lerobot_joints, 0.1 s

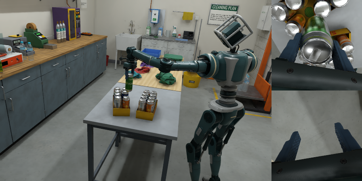R joints 95 57 -99 113 -90 85 -73, 417 -243 1034, 0 0 -100, 78 62 0, 68. L joints 91 83 -79 59 -96 99 0, 372 677 1106, 1 1 -100, 42 -91 0, 57. Torso joints 484. Base. Camera -1067 1372 1659, 82 -43 -39, -44 -90 7
{"right_j1.pos": 94.6, "right_j2.pos": 57.2, "right_j3.pos": -99.0, "right_j4.pos": 113.5, "right_j5.pos": -89.7, "right_j6.pos": 84.6, "right_j7.pos": -72.6, "right_grip.pos": 62, "left_j1.pos": 90.7, "left_j2.pos": 82.5, "left_j3.pos": -79.0, "left_j4.pos": 58.5, "left_j5.pos": -96.3, "left_j6.pos": 99.4, "left_j7.pos": 0.2, "left_grip.pos": 51, "t1.pos": 484.3, "forward.pos": 0.0, "left.pos": 0.0, "turn_left.pos": 0.0}

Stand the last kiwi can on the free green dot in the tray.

{"right_j1.pos": 94.6, "right_j2.pos": 57.3, "right_j3.pos": -99.0, "right_j4.pos": 113.5, "right_j5.pos": -89.7, "right_j6.pos": 84.5, "right_j7.pos": -72.7, "right_grip.pos": 62, "left_j1.pos": 89.5, "left_j2.pos": 85.6, "left_j3.pos": -79.1, "left_j4.pos": 59.9, "left_j5.pos": -95.6, "left_j6.pos": 98.5, "left_j7.pos": -1.4, "left_grip.pos": 42, "t1.pos": 484.4, "forward.pos": -0.1, "left.pos": 0.1, "turn_left.pos": 0.0}
